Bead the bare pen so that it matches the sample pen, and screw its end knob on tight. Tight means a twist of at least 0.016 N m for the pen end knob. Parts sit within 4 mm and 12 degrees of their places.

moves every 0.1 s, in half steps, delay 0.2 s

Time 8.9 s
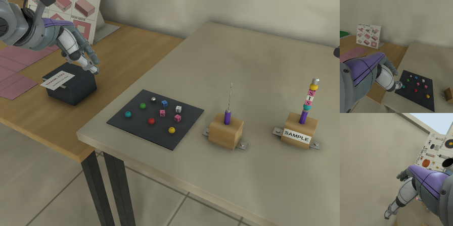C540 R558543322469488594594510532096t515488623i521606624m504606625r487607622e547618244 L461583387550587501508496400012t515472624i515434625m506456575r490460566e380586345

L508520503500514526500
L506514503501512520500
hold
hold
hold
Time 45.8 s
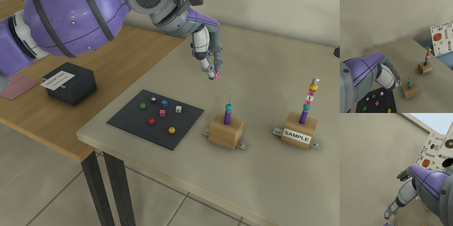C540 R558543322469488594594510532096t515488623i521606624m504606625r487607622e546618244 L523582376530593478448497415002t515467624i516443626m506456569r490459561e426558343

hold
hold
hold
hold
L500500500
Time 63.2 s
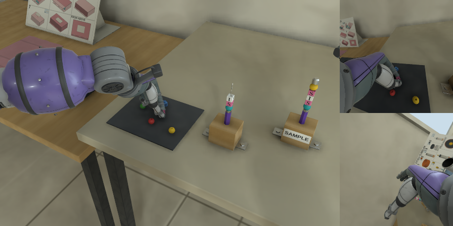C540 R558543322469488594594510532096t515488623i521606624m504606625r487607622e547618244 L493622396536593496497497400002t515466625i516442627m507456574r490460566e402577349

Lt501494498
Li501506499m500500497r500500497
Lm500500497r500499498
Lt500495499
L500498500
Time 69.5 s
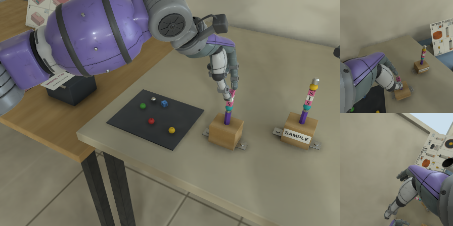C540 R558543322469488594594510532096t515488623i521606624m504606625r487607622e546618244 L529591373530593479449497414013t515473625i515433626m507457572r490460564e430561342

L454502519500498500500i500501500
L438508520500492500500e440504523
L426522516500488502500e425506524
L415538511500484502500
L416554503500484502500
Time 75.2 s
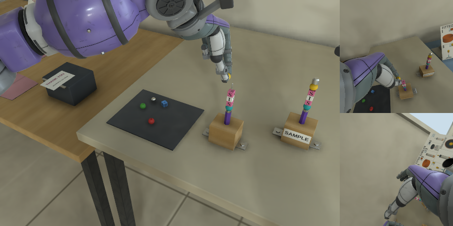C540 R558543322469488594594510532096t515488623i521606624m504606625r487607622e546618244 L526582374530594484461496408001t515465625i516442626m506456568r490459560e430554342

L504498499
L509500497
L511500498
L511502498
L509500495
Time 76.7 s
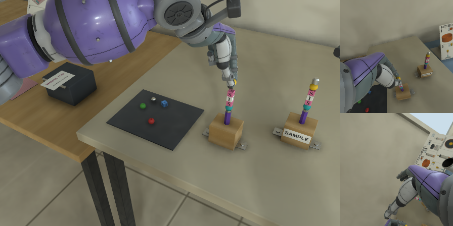C540 R558543322469488594594510532096t515488623i521606624m504606625r487607622e546618244 L529585373530594484461497408001t515465625i516442626m506456568r490459560e432556341

L500510500
L500510500
L500510500
hold
hold
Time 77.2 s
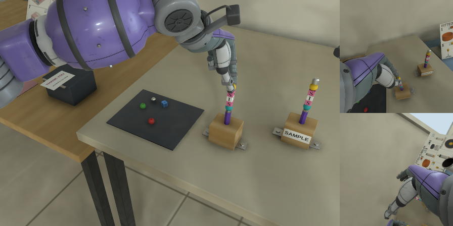C540 R558543322469488594594510532096t515488623i521606624m504606625r487607622e546618244 L529588373530594484461497408001t515465625i516442626m506456568r490459560e432557341

hold
Lt501496499i501504499
Lt500501500i500501500
Li500499500
Lt500502500i500498500
Lt500502500i499497500
Lt500503500i499497500
Lt500507499i499493499m500500502r500501502
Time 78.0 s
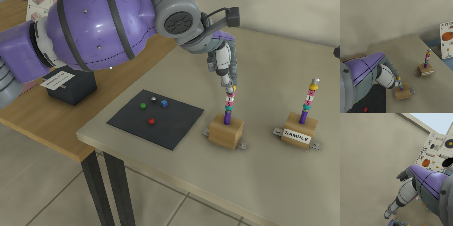C540 R558543322469488594594510532096t515488623i521606624m504606625r487607622e546618244 L529588373530594484461497408005t515468625i516440626m506456568r490459560e432557341

Lt500505499r500501504
Lm500500502r500501505
L496500501i500499500m500500502r500500504
L480500509m500500502
L462500520m500500502
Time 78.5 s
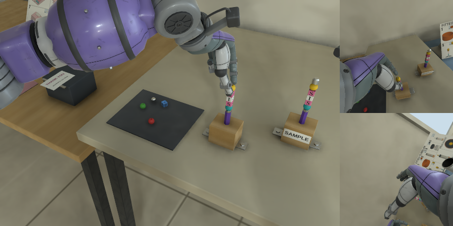C540 R558543322469488594594510532096t515488623i521606624m504606625r487607622e546618244 L529588373530594484461497408014t515473624i515433625m506456570r490460565e432557341

L446506532502498502500m500500502
L434514542503496507500m500500502
L424524555504494511500m500500502
L419534562506492515500
L421542564507492517500m500500501
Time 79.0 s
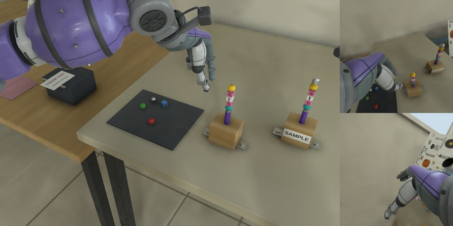C540 R558543322469488594594510532096t515488623i521606624m504606625r487607622e546618244 L514590382527595487464497407014t515473624i515433625m506456573r490460565e420560346

L423548564509492518500e460508510
L429554563509492518500
L434558560509490518500
L450560549509490518500
L461556538510492516500
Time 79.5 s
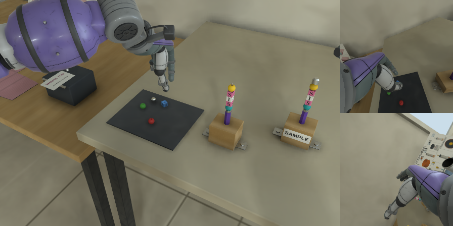C540 R558543322469488594594510532096t515488623i521606624m504606625r487607622e546618244 L495603398513599495471499404013t515473624i515433625m506456574r490460565e411563348

L476550524510492516500
L486540514508492513500
L497524504505496509500
L500508500501498504500
L500500500
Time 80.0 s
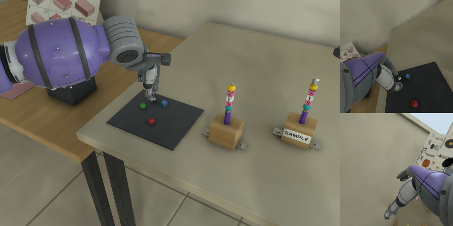C540 R558543322469488594594510532096t515488623i521606624m504606625r487607622e546618244 L488615404501600502477502403013t515473624i515433625m506456574r490460566e413567348

hold
L500502502
L498506510
L497512518
L499518520
L499522516
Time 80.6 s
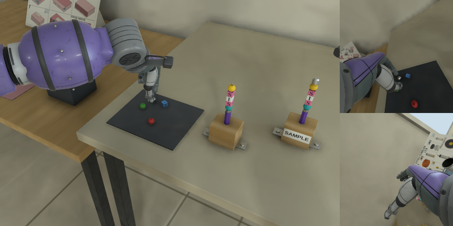C540 R558543322469488594594510532096t515488623i521606624m504606625r487607622e546618244 L488616406500600502478502403013t515473624i515433625m506456574r490460566e414568348

L498522510
L499520506
L499516504
L502512500
hold
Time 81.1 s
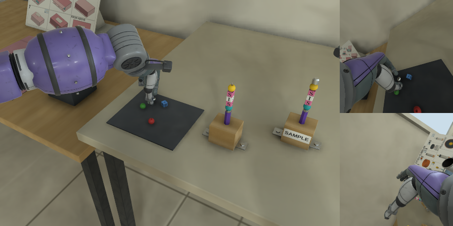C540 R558543322469488594594510532096t515488623i521606624m504606625r487607622e546618244 L488621409500600502478502403013t515473624i515433625m506456574r490460566e415571347

L500502500
Lt501498500i500502500
Lt500496500i500505500
hold
Lt500496500i500505500
Lt500496500i500505500
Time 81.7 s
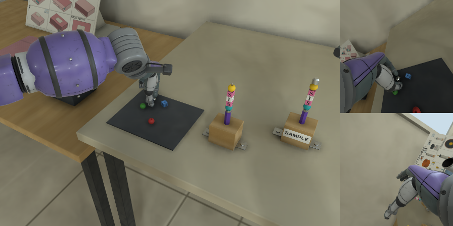C540 R558543322469488594594510532096t515488623i521606624m504606625r487607622e546618244 L488622409500600502478502403010t515471624i515436625m506456574r490460566e415571347

Li500505500
Lt500496500i501505500
Lt500496500i501506500
Lt500499500i500502500
Lt501495499i501506498m500500499r500500499
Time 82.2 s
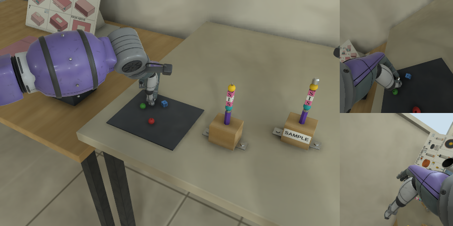C540 R558543322469488594594510532096t515488623i521606624m504606625r487607622e546618244 L488622409500600502478502403003t515467625i516442626m506456574r490460566e415571347

Lt501495498m500500497r500500497
Lt501492498i501507498
Lm500500497r500500497
L500500500m500500497r500500497
L500488500e498486502
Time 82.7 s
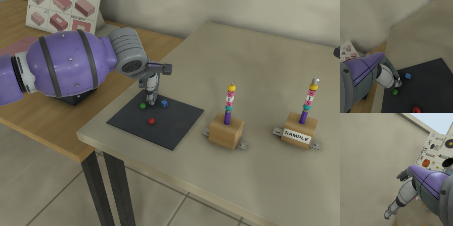C540 R558543322469488594594510532096t515488623i521606624m504606625r487607622e546618244 L488622409500600502478502403002t515467624i516444626m506456571r490460563e415571347

L502472498
L507452493500506500500m500500498r500499499
L514440486500512500500
L524430480500516500500
L535424469500518500500
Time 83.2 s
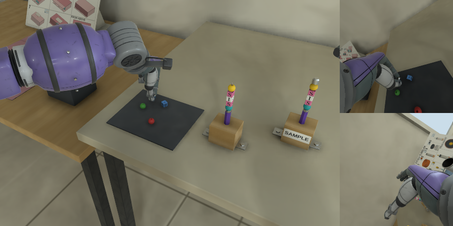C540 R558543322469488594594510532096t515488623i521606624m504606625r487607622e547618244 L489615408500600502475502403002t515466624i516444626m506456568r490459560e415566348

L547424459500520500500
L554426452500520500500e524458488
L559432449500520500500
L564436445500522500500
L566450440498522500500
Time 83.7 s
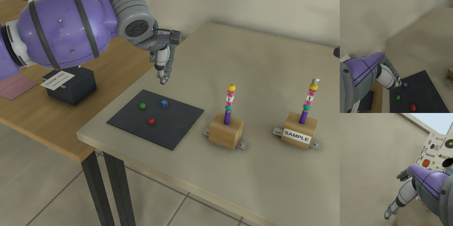C540 R558543322469488594594510532096t515488623i521606624m504606625r487607622e546618244 L499596399501600503459503409002t515466624i516444626m506456567r490459560e420557345

L571452437500522500500
L569460438500520500500
Re502500500 L568468440500520500500e547472471
L559482449500518500500e539470472
L552490454500518498500
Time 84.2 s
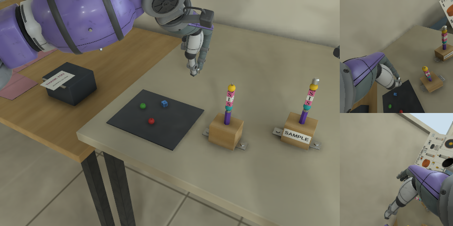C540 R558543322469488594594510532096t515488623i521606624m504606625r487607622e546618244 L517584383501600502443502418002t515466624i516444626m506456567r490459560e432551340

L538498468500514498500
L528500476500510498500
L514504486500506500500
L505502495
hold
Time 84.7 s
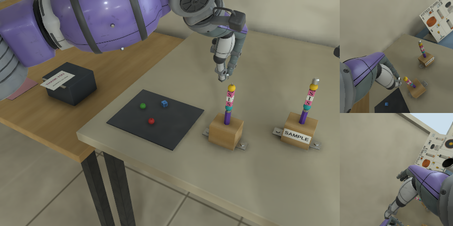C540 R558543322469488594594510532096t515488623i521606624m504606625r487607622e547618244 L527582374502600502433503426002t515466624i516444626m506456567r490459560e438549336

hold
L502500500
L506500499
L509500497
L509502495
L505504497
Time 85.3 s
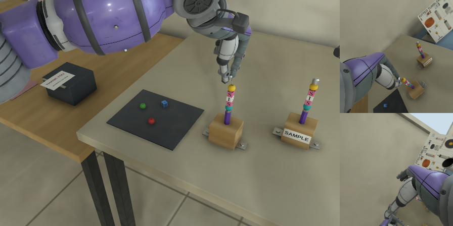C540 R558543322469488594594510532096t515488623i521606624m504606625r487607622e547618244 L528582374502600502433503426002t515466624i516444626m506456567r490459560e440549335

L502506500
hold
L500504500
L500504498
L500504500
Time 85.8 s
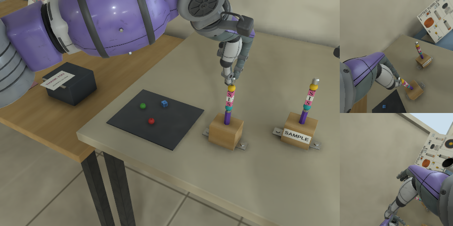C540 R558543322469488594594510532096t515488623i521606624m504606625r487607622e547618244 L529583373502600502433503426002t515466624i516444626m506456567r490459560e440550335

L500504502
L500504502
L500504500
hold
L500500500
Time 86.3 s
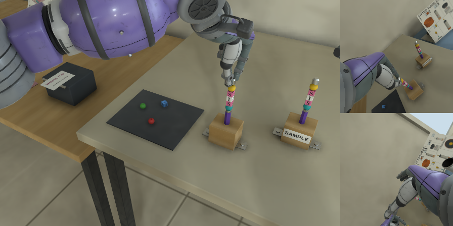C540 R558543322469488594594510532096t515488623i521606624m504606625r487607622e547618244 L529584373502600502433503426002t515466624i516444626m506456567r490459560e440550335

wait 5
Lt500497499i500502499m500500501r500500501
Lt500504500i500496500m500500502r500500502
Lt500505500i500495500m500500503r500500503
Lm500500503
Lt501502500i499498500m500500503r500500502
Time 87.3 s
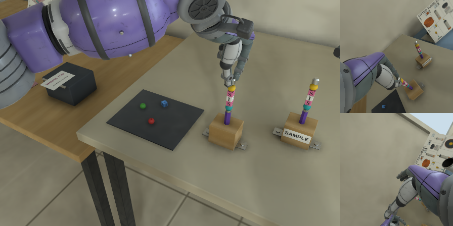C540 R558543322469488594594510532096t515488623i521606624m504606625r487607622e547618244 L529584373502600502433503426006t515469624i516441626m506456569r490459561e440550335

Lr500501502
Lt501499500i500501500m500500502
Lt501496500i501504500r500500502
Lt501493499i501507499
Lt500491499i501509499
Lt499492499i501508499m500500501
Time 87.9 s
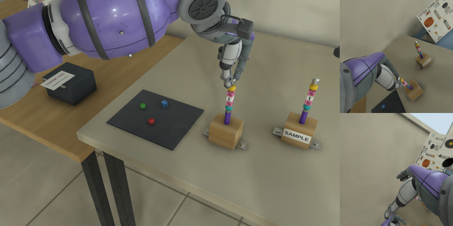C540 R558543322469488594594510532096t515488623i521606624m504606625r487607622e547618244 L529584373502600502433503426004t516468624i516442626m506456573r490459565e440550335

Lt498493499i501507498
Lt498493498i502507497r500500501
Lt498493498i503507497
Lt497492498i503508498
Lt497492498i503508498
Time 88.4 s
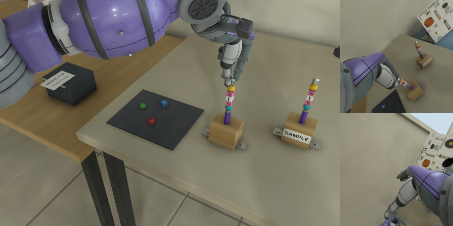C540 R558543322469488594594510532096t515488623i521606624m504606625r487607622e547618244 L529584373502600502433503426001t513466625i517444626m506456574r490459566e440550335

Lt498491499i503509498
Lt499491499
Lt500491499i501508498
Lt498498500i502501500
Lt496501500i504499500
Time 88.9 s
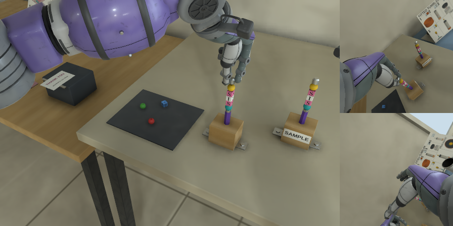C540 R558543322469488594594510532096t515488623i521606624m504606625r487607622e547618244 L529584373502600502433503426000t507463625i523447626m506456574r490459566e440550335

Lt496502500i504498500
Lt499504500i501496500m500499501
Lt506506500i496494500
Lt511506500i491494500
Lt511505500i490496500
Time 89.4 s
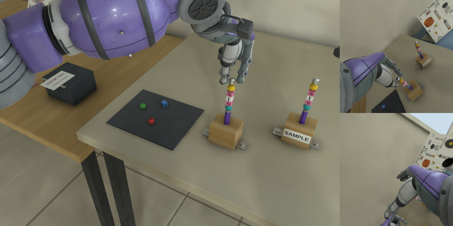C540 R558543322469488594594510532096t515488623i521606624m504606625r487607622e547618244 L529584373502600502433503426002t505466625i525443626m506455574r490459566e440550335

Lt507500499i493500499
Lt504495499i498505499
Lt502491499i501509499
Lt499492499i501509499
hold
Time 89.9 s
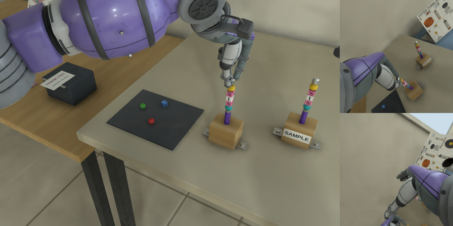C540 R558543322469488594594510532096t515488623i521606624m504606625r487607622e547618244 L529584373502600502433503426003t516467624i516443626m506455575r490459566e440550335

Lt498493498i502507498
Lt498493498
Lt497492498i503507498
Lt497491499i503508498
Li503508498
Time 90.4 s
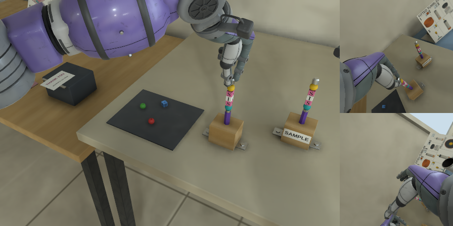C540 R558543322469488594594510532096t515488623i521606624m504606625r487607622e547618244 L529584373502600502433503426002t512466624i518444626m506455575r490459566e440550335

Lt500491499i503508498
Lt501491498i502508498
Lt498497500i502502500
Lt497500500i503500500
Lt495501500i504498500
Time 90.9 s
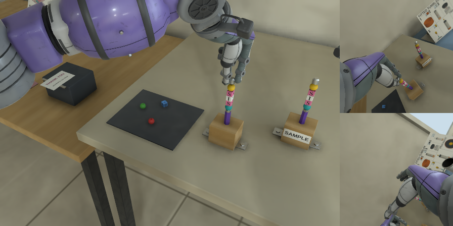C540 R558543322469488594594510532096t515488623i521606624m504606625r487607622e547618244 L529584373502600502433503426000t507463625i524447626m506455575r490459566e440550335

Lt498502500i503496500
Lt502505499i498493500
Lt508506499i493490500
Lt511506500i490492500
Lt510502500i493497500
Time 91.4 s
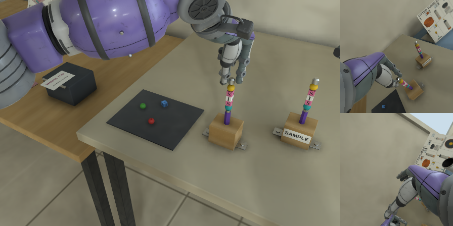C540 R558543322469488594594510532096t515488623i521606624m504606625r487607622e547618244 L529584373502600502433503426003t507467624i523444626m506455575r490459566e440550335

Lt506497500i497503500
Lt502492499i500508499
Lt501491498i501510498
Lt499493499
Lt498493499
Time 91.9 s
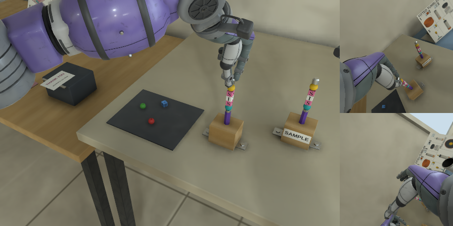C540 R558543322469488594594510532096t515488623i521606624m504606625r487607622e547618244 L529584373502600502433503426002t516467624i516443626m506455575r490459566e440550335

Lt497493499i502507498
Li503507498
Lt497492498i503508498
Lt497491498i503508498
Li503508498
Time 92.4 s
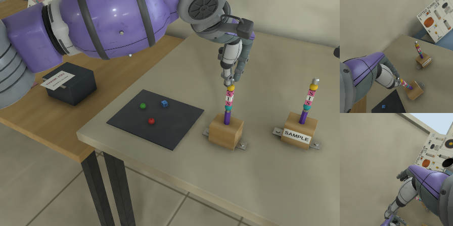C540 R558543322469488594594510532096t515488623i521606624m504606625r487607622e547618244 L529584373502600502433503426001t512466625i519444626m506455575r490459566e440550335

Lt499491499i502508498
Li501508498
Lt497498500i502500500
Lt495501500i504498500
Lt496502499i504496500
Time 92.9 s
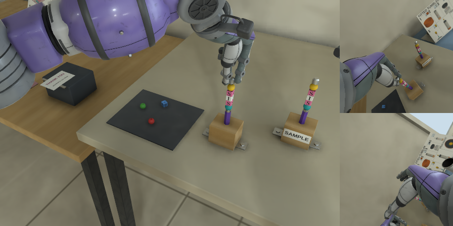C540 R558543322469488594594510532096t515488623i521606624m504606625r487607622e547618244 L529584373502600502433503426000t506463625i524449626m506455575r490459566e440550335

Lt500504499i501493500
Lt507506500i496490501
Lt511506500i491492499
Lt511504500i491495500
Lt507499500i495501500
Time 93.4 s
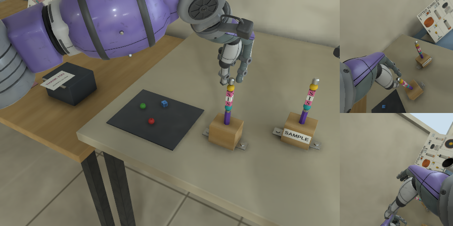C540 R558543322469488594594510532096t515488623i521606624m504606625r487607622e547618244 L529584373502600502433503426006t509469625i521441626m506455575r490459566e440550335

Lt503494499i499506499
Lt501491499i501510499
Lt499492499
Lt498493499i500507498
Li501507497
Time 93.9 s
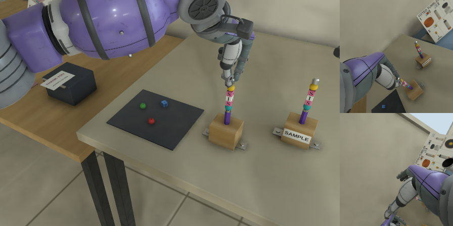C540 R558543322469488594594510532096t515488623i521606624m504606625r487607622e547618244 L529584373502600502433503426002t516466625i516444627m506455575r490459566e440550335

Lt498493498i503507497
Lt497492498
Lt497491498i504507498
Lt498491498i503508498
Lt498491499
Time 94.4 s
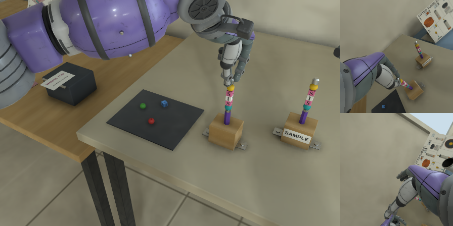C540 R558543322469488594594510532096t515488623i521606624m504606625r487607622e547618244 L529584373502600502433503426001t511466625i520445626m506455575r490459566e440550335

Lt499491499i501508499
Lt497498500i502501501
Lt496500500i504498501
Lt495502499i504496500
Lt498503500i502495500
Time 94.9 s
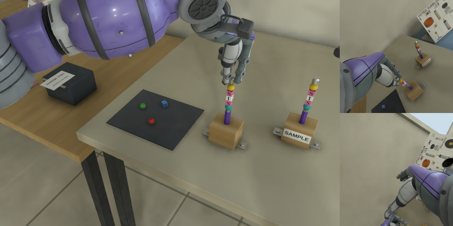C540 R558543322469488594594510532096t515488623i521606624m504606625r487607622e547618244 L529584373502600502433503426000t506464625i524448626m506455575r490459566e440550335

Lt504505500i498492500
Lt510506500i493491500
Lt511505500i490493500
Lt508501500i493498500
Lt504496499i497504499
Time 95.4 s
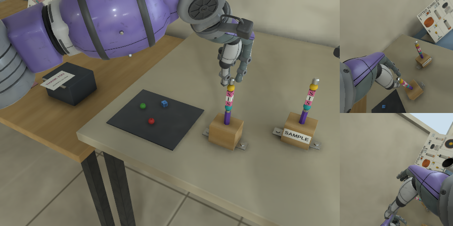C540 R558543322469488594594510532096t515488623i521606624m504606625r487607622e547618244 L529584373502600502433503426007t512470625i519440626m506455575r490459566e440550335

Lt502492498i500509498
Lt501491498i501509498
Lt499493499
Lt498493499
Li502507498
